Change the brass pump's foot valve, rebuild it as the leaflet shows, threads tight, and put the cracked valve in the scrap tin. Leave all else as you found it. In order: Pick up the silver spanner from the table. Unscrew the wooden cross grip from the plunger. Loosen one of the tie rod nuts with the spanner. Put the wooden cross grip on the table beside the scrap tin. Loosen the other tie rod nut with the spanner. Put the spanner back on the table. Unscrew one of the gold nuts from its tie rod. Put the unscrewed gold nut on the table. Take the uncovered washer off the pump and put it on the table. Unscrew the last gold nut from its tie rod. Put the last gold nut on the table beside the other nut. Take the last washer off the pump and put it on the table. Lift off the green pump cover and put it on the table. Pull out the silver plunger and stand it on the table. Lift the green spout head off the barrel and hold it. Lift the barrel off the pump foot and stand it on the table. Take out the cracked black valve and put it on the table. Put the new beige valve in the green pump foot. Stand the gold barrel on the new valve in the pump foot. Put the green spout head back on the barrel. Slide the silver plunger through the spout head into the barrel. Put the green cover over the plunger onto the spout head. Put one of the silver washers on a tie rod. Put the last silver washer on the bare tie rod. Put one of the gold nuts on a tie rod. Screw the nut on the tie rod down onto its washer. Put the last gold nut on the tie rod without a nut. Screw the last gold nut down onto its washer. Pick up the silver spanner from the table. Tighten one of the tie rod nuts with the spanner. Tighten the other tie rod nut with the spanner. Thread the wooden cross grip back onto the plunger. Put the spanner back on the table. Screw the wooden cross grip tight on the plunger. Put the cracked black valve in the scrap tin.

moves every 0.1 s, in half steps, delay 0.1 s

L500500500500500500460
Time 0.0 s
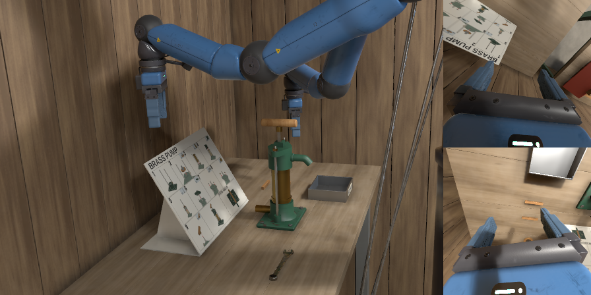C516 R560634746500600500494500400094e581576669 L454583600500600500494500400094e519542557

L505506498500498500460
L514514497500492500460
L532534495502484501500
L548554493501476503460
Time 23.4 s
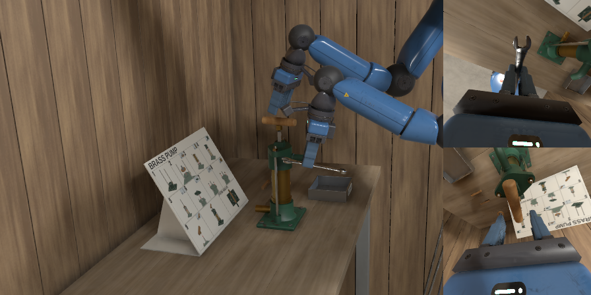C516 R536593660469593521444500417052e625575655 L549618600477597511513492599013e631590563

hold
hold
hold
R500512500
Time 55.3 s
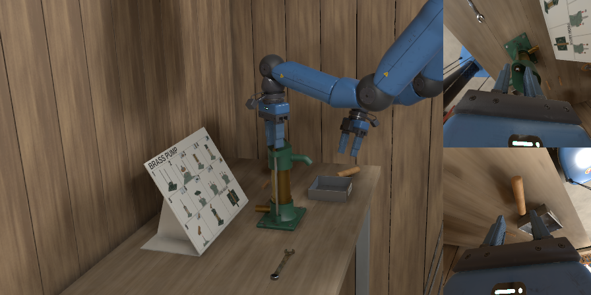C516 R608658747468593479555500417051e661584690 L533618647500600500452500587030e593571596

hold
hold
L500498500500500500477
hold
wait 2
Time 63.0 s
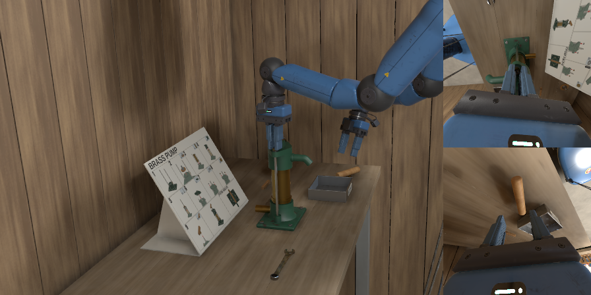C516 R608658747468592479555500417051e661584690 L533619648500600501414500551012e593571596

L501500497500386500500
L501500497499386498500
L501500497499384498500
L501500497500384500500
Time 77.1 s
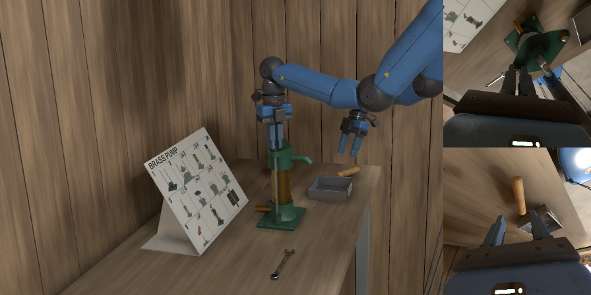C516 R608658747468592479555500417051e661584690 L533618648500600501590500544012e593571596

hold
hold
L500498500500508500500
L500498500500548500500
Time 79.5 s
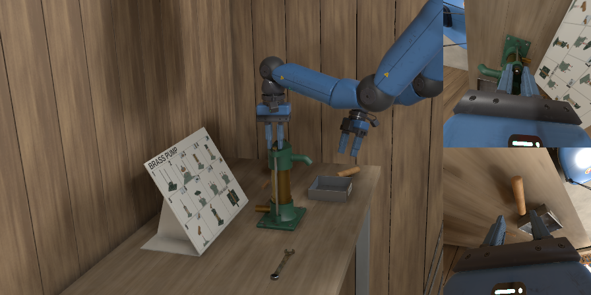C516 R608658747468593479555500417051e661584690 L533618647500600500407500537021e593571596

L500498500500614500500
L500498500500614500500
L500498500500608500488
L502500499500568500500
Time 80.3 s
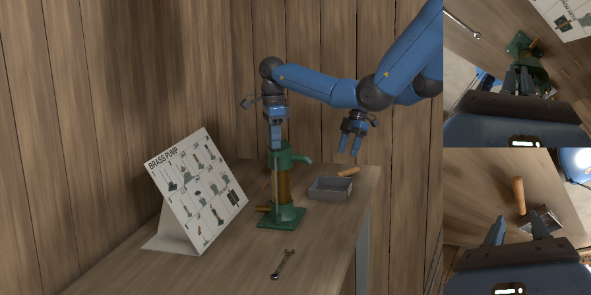C516 R608658747468593479555500417051e661584690 L533618647500600500487500599012e593571596

L501500497500414500500
L501500497500394500500
L501500497500392500500
L501500497500392500500
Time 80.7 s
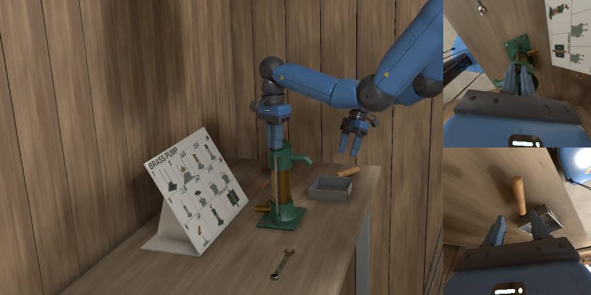C516 R608658747468592479555500417051e661584690 L533618647500600500431500572012e593571596

L501500497500390500500
L501500497500390500500
L501500497499392498500
L501500497499390498500
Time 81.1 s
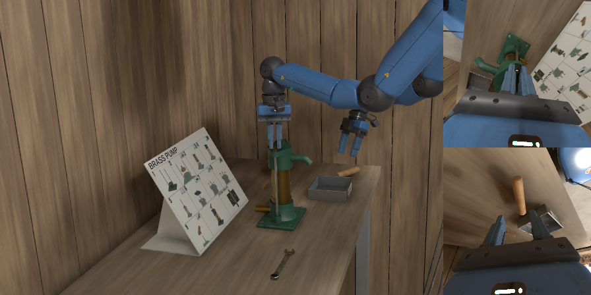C516 R608658747468592479555500417051e661584690 L533618647499600501400499499012e594571596

L501500497500390500500
L499500498500392500500
L499500498499392498500
L499500498500390500500
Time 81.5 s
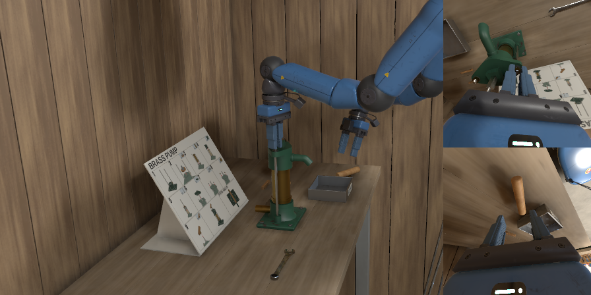C516 R608658747468592479555500417051e661584690 L533618647500600500433500426012e593571596

L499500498500390500500
L499498498500392500500
L501498497500392500500
L501498497500392500500
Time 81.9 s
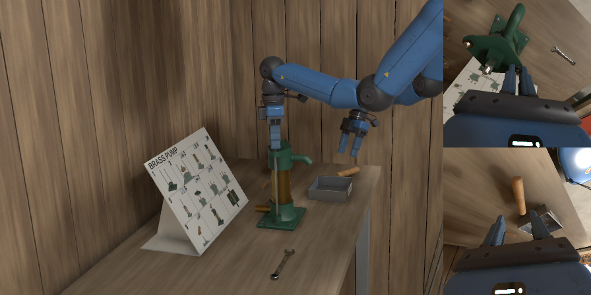C516 R608658747468592479555500417051e661584690 L533618648500600500509500400012e593571596

L501498497500392500500
L501498497500392500500
L501498497500392500500
L499498498500392500500
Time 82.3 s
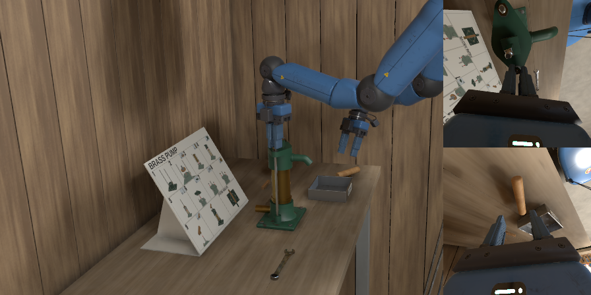C516 R608658747468593479555500417051e661584690 L533618647500600500579500439012e593571596

L499500498499392498500
L501500497500392500500
L501498497500400500500
L501490497500438500500
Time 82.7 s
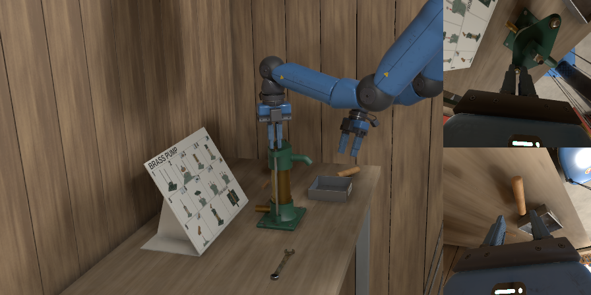C516 R608658747468592479555500417051e661584690 L533618647500600500599500515012e593571596

L501482497500478500500
L502480499
L500482500
L500490500
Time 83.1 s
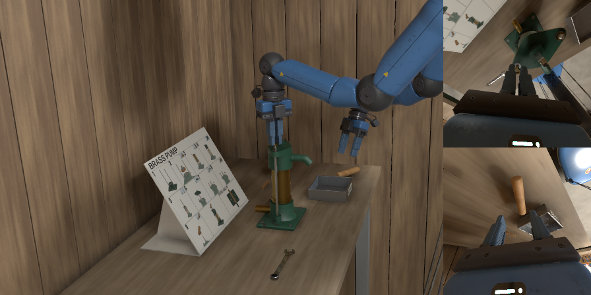C516 R608658747468593479555500417051e661584690 L533615647500600500594500533012e593571596

hold
hold
L502490499
L502482495500504500500
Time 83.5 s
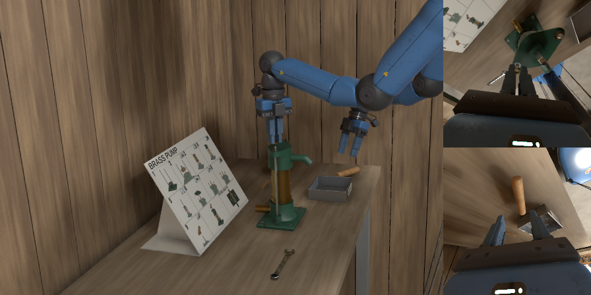C516 R608658747468593479555500417051e661584690 L533614647500600500594500533012e593571597

L510488481498514501500
L518502465498526501500
L528528452498544501500
L538554444498558501500
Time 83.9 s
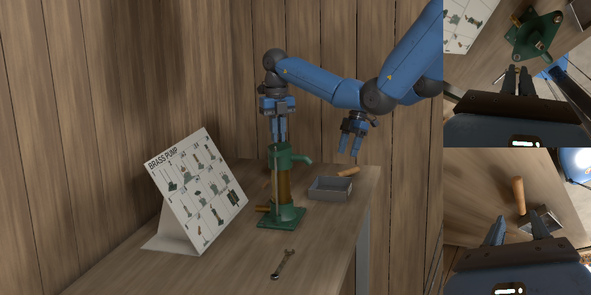C516 R608658747468592479555500417051e661584690 L535613642500600500598501519012e595573594

L543574446500566500500
L543584451500568500500
L542588453499570498500
L542588455499570498500
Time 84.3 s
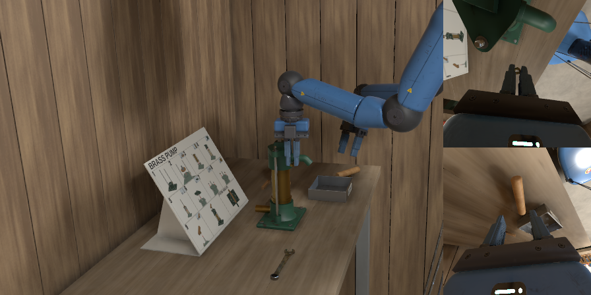C516 R608658747468592479555500417051e661584690 L545630631499600499595501469012e606582584

L545588456500570500500
L545588456500570500500
L543588457500570500500
L543588457500568500500
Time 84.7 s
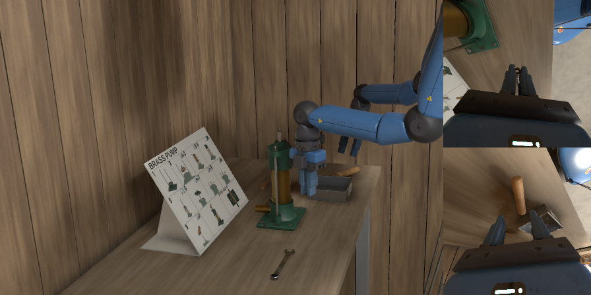C516 R608658747468592479555500417051e661584690 L554649621500600499566500425012e617587575

L539586458500564500500
L535580464500558500500
L528568474500544500500
L519558482500528500500
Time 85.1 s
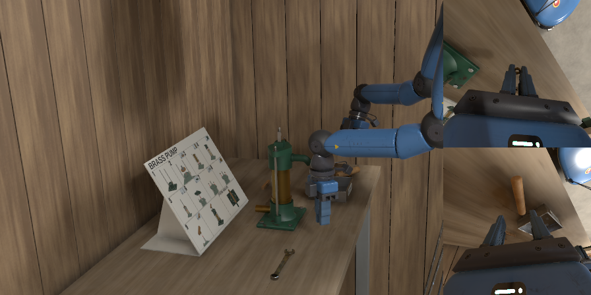C516 R608658747468593479555500417051e661584690 L562668612500600499526499403012e625589568

L509548490500514500500
L503542497500506500500
L500532500
L500522500500500500518
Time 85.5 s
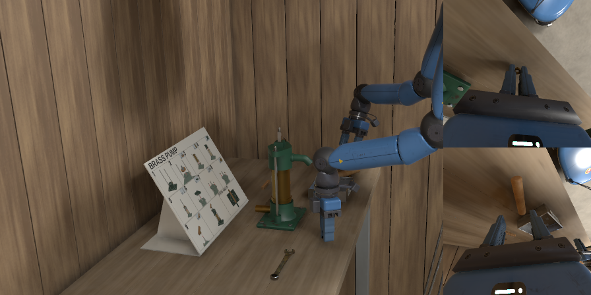C516 R608658747468593479555500417051e661584690 L564678611500600499516499401012e625589568

hold
L500502500
hold
hold
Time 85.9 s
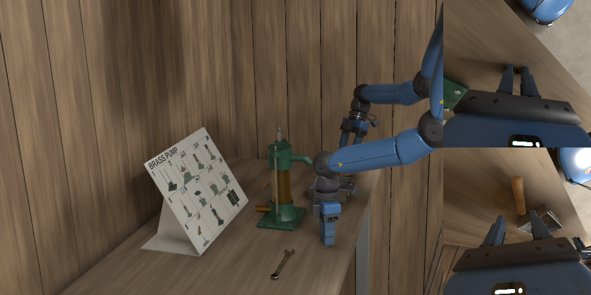C516 R608658747468593479555500417051e661584690 L564680611500600499516499401027e624589569

hold
hold
hold
L500486500
L500470500
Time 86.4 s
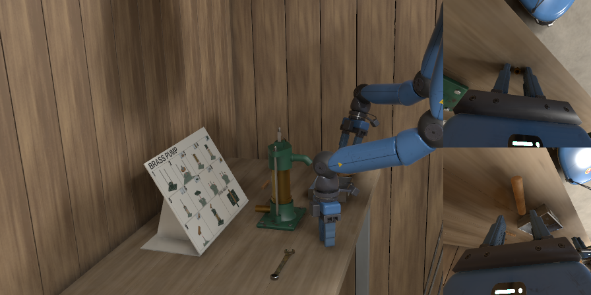C516 R608658747468593479555500417051e661584690 L564680611500600499516499401030e624589569

L499458503500502500500
L495450509500506500500
L484434519502516499500
L474420532502526499500
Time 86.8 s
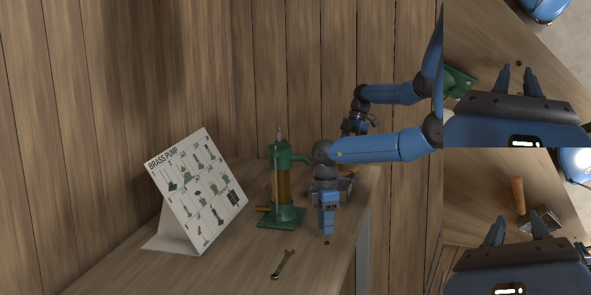C516 R608658747468592479555500417051e661584690 L563670612500600500512500401030e626589568

L465412542500532500500
L463410547500536500500
L461410548500536500500
L461410548500536500500
